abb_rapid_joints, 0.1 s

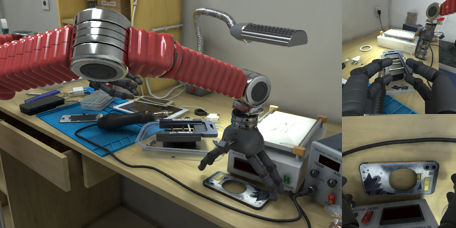R joints -28 114 0 69 -57 68 69, 419 -701 23, 0 0 -100, 0 100 0, 126, tips 18 -96 131, 18 97 132, -18 97 132, -18 -97 132. L joints 91 -1 -90 102 -154 42 -20, 439 -323 171, 39 -86 -31, -90 -43 5, 24, tips 18 20 147, 18 -20 147, -18 -20 147, -18 20 146. Torso joints 415. Camera -221 -1031 472, 71 60 -37, 65 -76 1
T_ROB_R: MoveAbsJ [-28.1,113.6,-0.1,68.9,-56.7,68.1,69.2], vmax, fine, tool0;
T_ROB_R: g_MoveTo 126.1;
T_ROB_R: Set_thumb [18.4,-96.1,131.3];
T_ROB_R: Set_index [18.4,96.6,132.4];
T_ROB_R: Set_middle [-18.4,96.6,132.4];
T_ROB_R: Set_ring [-18.4,-96.6,132.4];
T_ROB_L: MoveAbsJ [90.7,-0.9,-89.9,102.5,-154.1,41.8,-20.3], vmax, fine, tool0;
T_ROB_L: g_MoveTo 23.8;
T_ROB_L: Set_thumb [18.4,19.8,146.8];
T_ROB_L: Set_index [18.4,-19.9,146.6];
T_ROB_L: Set_middle [-18.4,-19.9,146.6];
T_ROB_L: Set_ring [-18.4,19.7,146.4];
Set_torso [415.4];

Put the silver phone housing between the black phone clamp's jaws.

T_ROB_R: MoveAbsJ [-28.5,113.6,0.0,68.8,-56.7,67.8,69.1], vmax, fine, tool0;
T_ROB_R: Set_index [18.4,96.3,131.8];
T_ROB_R: Set_middle [-18.4,96.3,131.8];
T_ROB_R: Set_ring [-18.4,-96.3,131.8];
T_ROB_L: g_MoveTo 24.1;
T_ROB_L: Set_thumb [18.4,20.1,146.8];
T_ROB_L: Set_index [18.4,-20.5,146.4];
T_ROB_L: Set_middle [-18.4,-20.5,146.4];
T_ROB_L: Set_ring [-18.4,19.5,146.4];
